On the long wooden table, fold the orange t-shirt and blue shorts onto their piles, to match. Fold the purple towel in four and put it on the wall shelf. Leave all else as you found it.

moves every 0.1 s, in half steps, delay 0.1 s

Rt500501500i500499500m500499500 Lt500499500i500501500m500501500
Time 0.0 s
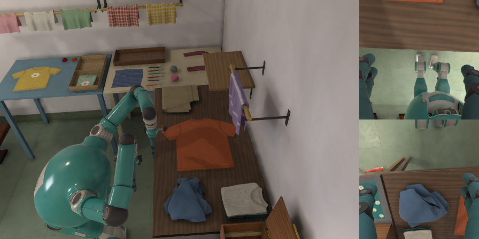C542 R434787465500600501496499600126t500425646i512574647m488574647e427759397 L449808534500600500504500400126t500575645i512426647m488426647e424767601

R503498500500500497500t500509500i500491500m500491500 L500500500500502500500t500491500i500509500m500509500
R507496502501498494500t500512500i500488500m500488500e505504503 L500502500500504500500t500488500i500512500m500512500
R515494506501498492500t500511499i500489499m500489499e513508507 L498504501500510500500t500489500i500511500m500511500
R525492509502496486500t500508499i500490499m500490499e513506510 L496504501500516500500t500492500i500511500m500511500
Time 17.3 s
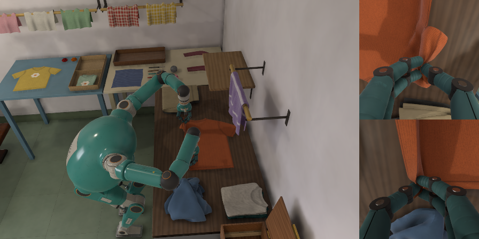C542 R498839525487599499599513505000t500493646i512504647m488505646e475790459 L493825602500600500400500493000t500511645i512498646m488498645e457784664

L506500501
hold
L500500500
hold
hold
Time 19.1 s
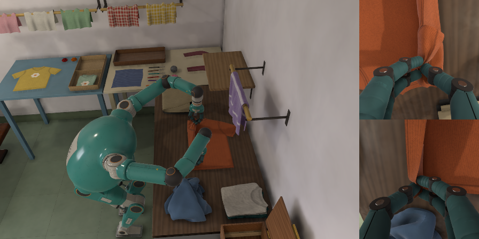C542 R504840525471596499595529505000t500493646i512504647m488505646e479794467 L512830603495600500403495523000t500510645i512498646m488498645e465788655

R510506500500500510500 L524520502500518503500
R510508500500500510500e506496518 L524524502498518501500
R508510501499500508500e505492516 L521528501497516502500
R508510501499500508500e505498516 L520530502498516504500
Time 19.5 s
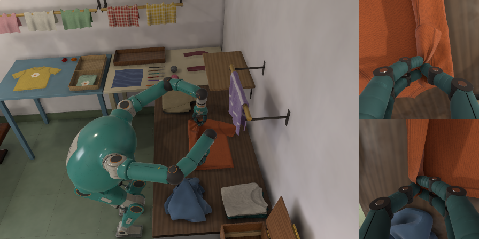C542 R506841525464593498593536505000t500493646i512504647m488505646e480794470 L516834603493600500406494535000t500510645i512498646m488498645e467790653

R509510498499500508500e508500519 L517532502500516503500
R508506501501500507500 L516528500498514501500
R506508501499500506500 L511528501498512501500
R504510499499500506500 L508522501500508503500
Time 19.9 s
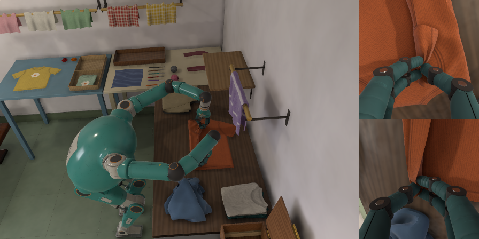C542 R508843525458591498591542505000t500493646i512504647m488505646e481794474 L520841604491600500412492546000t500510645i512498646m488498645e470795650

L506510501500504500500
L500504500500502500500
hold
L500500500
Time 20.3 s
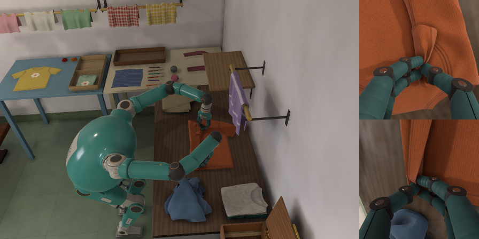C542 R509844525456590498590544505000t500493646i512504647m488505646e482795474 L521843604490599500413491549000t500510645i512498646m488498645e470795650

hold
hold
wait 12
R503500500t500519489i500487493m500487493 L502500499t500484491i500512494m500510495
R504500499t500500496i500504498m500504498 L506500498t500501497i500493499m500492500
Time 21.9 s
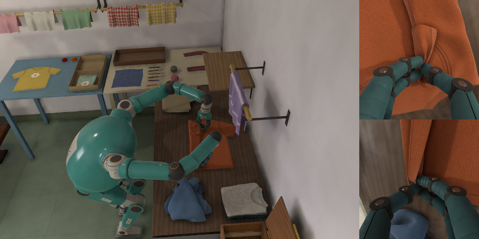C542 R509844525456590498590544505000t500493646i512504647m488505646e482795475 L521843604490599500413491549000t500510645i512498646m488498645e470795650

R507500499t500478499i500521500m500522500e502486509 L506498498t500522501i500471501m500477502
R507498499t500471500i500528501m500527501e500480510 L505498496t500525502i500466501m500471502
R506498501t500474501i500526501m500526501 L505498496t500526501i500472500m500477501
R506498501t500487500m500515500 L506500495t500514500m500481500
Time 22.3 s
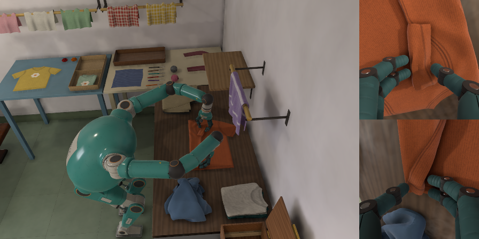C542 R510843525456590498590544505044t500468645i512529647m488529647e482792476 L522843603490600500413491549047t500534646i512467647m488472647e471795648

R507500499 L506502495
R507500499 L506498498
R506500501i500504500m500503500 L506498498
R507500502498500501500 L505498496
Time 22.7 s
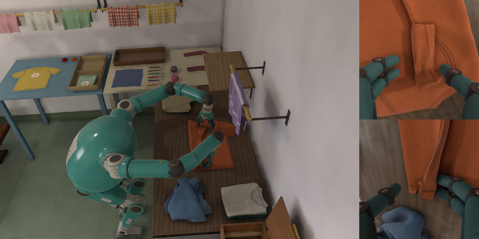C542 R511843525457590498590544505054t500463645i512534646m488534646e482792477 L524843602490599500413491549062t500540646i512461646m488461647e471795647

R508500501m500503500 L505498496
R507500499 L506498498
R507500499m500502501 L508500497
R506500501i500503501m500502501 L506500495
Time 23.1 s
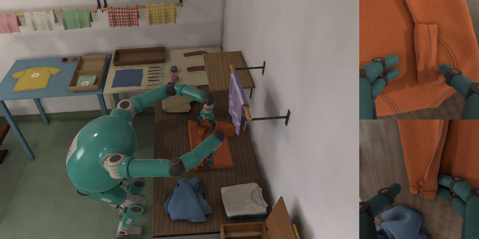C542 R513843525456590498590544504056t500463645i512536646m488536646e482793479 L525842602490599500413491549062t500540646i512461646m488461647e472795645

R506500501 L505498496
R506500501 L506498498
R506500501 L506498498
R507500499i500501500 L505500496
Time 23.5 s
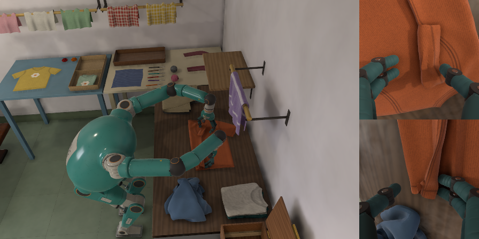C542 R514842525456590498590544504056t500463645i512537647m488537647e483793480 L526842601490599500413491549062t500540646i512461646m488461647e473795644

R507498499m500501500 L505498496
R506498501 L508498497
Rm500499500 L508498497
Ri500499500 L505500496
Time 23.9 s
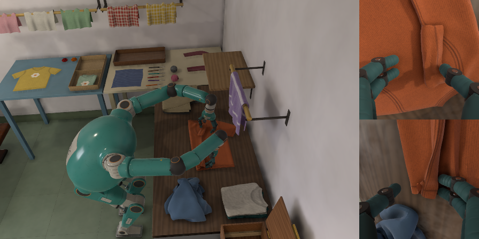C542 R515842525456590498590544504057t500463645i512537647m488537647e483793481 L528842600490599500413491549062t500540646i512461646m488461647e473795642

hold
R500498500 L500498500
hold
hold
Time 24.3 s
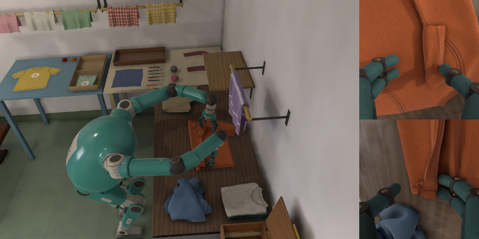C542 R515842525456590498590544504056t500463645i512536647m488536647e483793481 L528841600490599500413491549062t500540646i512461646m488461647e474795642

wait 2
L503500500499498498500
L503500500499498496500
L503502500498496491500
R497500500 L503502500497496490500
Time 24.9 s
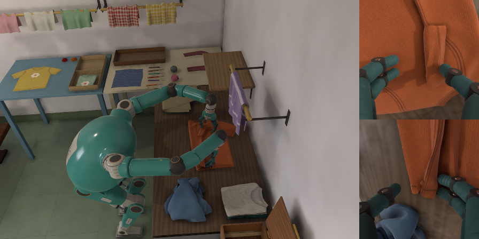C542 R515842525456590498590544504056t500463645i512536647m488536647e483793481 L528842600492600499412494548062t500540646i512461646m488461647e473795643

R497502500 L504500499497494490500
R497502500 L506500498496494488500
R496502501 L506502498497494487500
R496500501 L506502498497494487500
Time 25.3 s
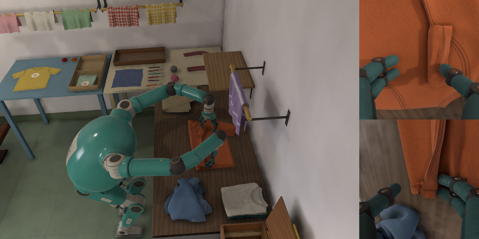C542 R515842525456590498590544504056t500463645i512536647m488536647e483793481 L529842600500600497411501545062t500540646i512461646m488461647e472795646

R496500498 L509500498495494487500
R496500498 L510500497496494488500
R494502499 L510500497498496491500
R494500499 L512500496499496493500
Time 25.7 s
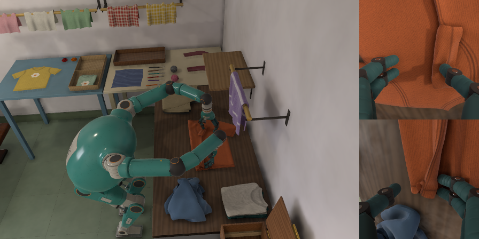C542 R514842525456590498590544504056t500463645i512536647m488536647e482793479 L532842599511599495409512540062t500540646i512461646m488461647e470795650

R494500499 L512500496498496494500
R496500501 L513500495498496494500
R494500499 L515500493499496493500
R493500501 L517500492498496491500
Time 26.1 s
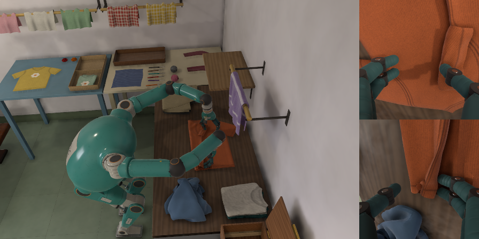C542 R513842525456590498590544504056t500463645i512536647m488536647e482793478 L534842598515599494409516537062t500540646i512461646m488461647e470796649

R493500501 L518498491497498492500
R494500499 L518498491498498494500
R494500499 L517498489498496494500
R492500499 L519498488499496493500
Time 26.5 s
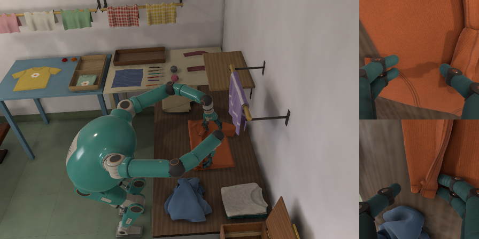C542 R511842525456590498590544504056t500463645i512536647m488536647e482792477 L539842596521598493409522535062t500540646i512461646m488461647e471796648

R493500501 L520498490499496493500
R494500499 L517498492498498494500
L513498495498498494500
R497500500 L509500495
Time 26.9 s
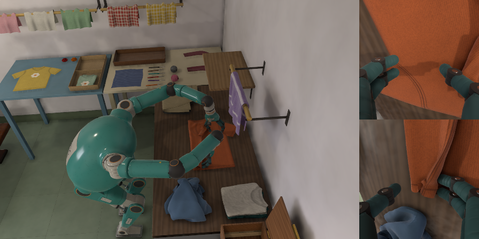C542 R510842525456590498590544504056t500463645i512536647m488536647e482792476 L542841594525596492409527533062t500540646i512461646m488461647e472796646

L505500496
L503500498
hold
hold
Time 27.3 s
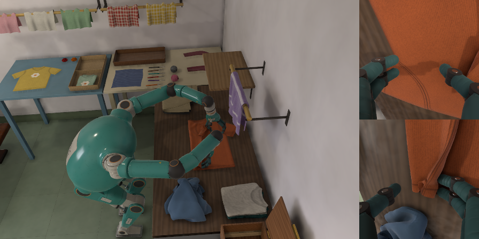C542 R510842525456590498590544504056t500463645i512536647m488536647e482792476 L544841593526596492409527532062t500540646i512461646m488461647e472796645

L497496500499500498500
R500500500500500497500 L496494501499500496500
R500498500 L491488502499500493500
R500496500501500494500 L488482501498502491500
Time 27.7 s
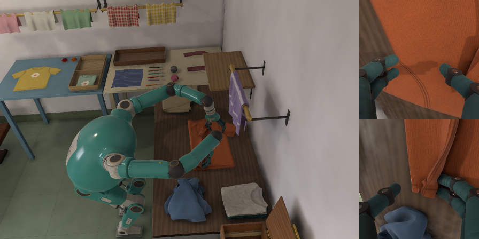C542 R510842525457590498590543504056t500463645i512536647m488536647e481792476 L543840593528596492410530532062t500540646i512461646m488461647e472796646

R503496500499500493500 L482478504496504488500
R503496500501500492500 L477480503496504485500
R504496502501498489500 L474488505497504490500
R507496499502498486500 L471494508498504494500
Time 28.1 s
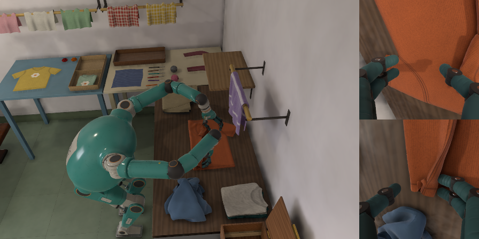C542 R510841525463593498593537505056t500463645i512536647m488536647e481791474 L538836594537592489414539534062t500540646i512461646m488461647e467795654

R510496500500500484500e493486488 L467500510
R512496503500500484500e494486492 L463502511498502501500
R512496503502500483500e494486492 L461502512498502504500e481490528
R513498500502500483500 L461502512501502504500
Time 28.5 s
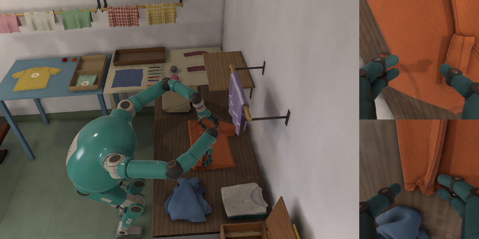C542 R513841526473596498596527505056t500463645i512536647m488536647e480788472 L531836596538592487415540535062t500540646i512461646m488461647e464795659

R511496501502500483500 L467500510500504503500
R505500503500500484500 L473504508500504503500
R502500503501500482500 L482504506499502506500
R501500502501500479500 L488506504501502504500
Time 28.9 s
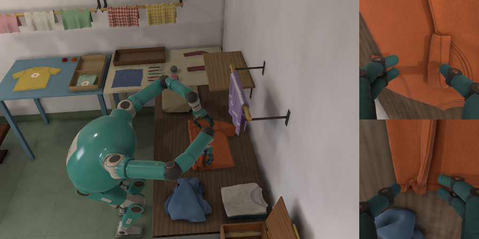C542 R515841526486599499599515505056t500463645i512536647m488536647e478787469 L525836598536592486415538537062t500540646i512461646m488461647e460793664

R497500502501500479500 L491508502500502503500
R495500504503500478500 L491510502500502503500
R495500504503500478500 L493510501500502503500
R495500504501500479500 L493512501500502503500
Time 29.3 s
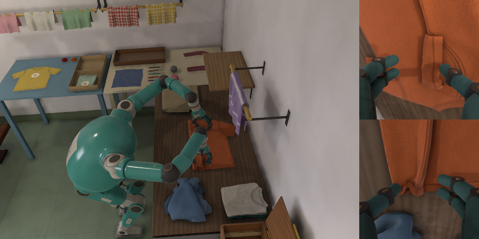C542 R515841527504600500600496505056t500463645i512536647m488536647e475785463 L522838598533593485415536538062t500540646i512461646m488461647e459794665

R495500504501500479500 L496514501500502503500
R492500503501500479500 L497514502
R492500503502500483500 L497512500500502500500
R494502502502500486500 L499510498500502500500
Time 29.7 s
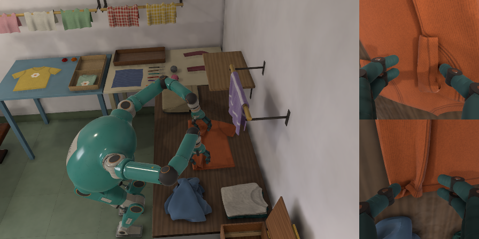C542 R514841527519598501598481505056t500463645i512536647m488536647e473784460 L522841599532594485415535539062t500540646i512461646m488461647e459795666

R497502502501500492500 L500508500500502503500
R498502501499500496500
R500500500 L500502500
hold
